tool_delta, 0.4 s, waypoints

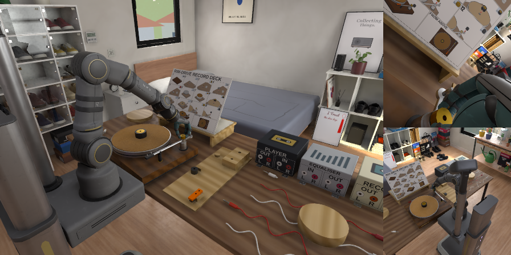R -54 510 950, -2 100 0, 83 2 55, 17, tips 12 25 104, 18 54 105, 3 55 105. Base. Camera 1417, -1 44 90, 100 2 0

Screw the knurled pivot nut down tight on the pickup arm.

R497501500498499590485t502516495i500487496m501491497 B500500500
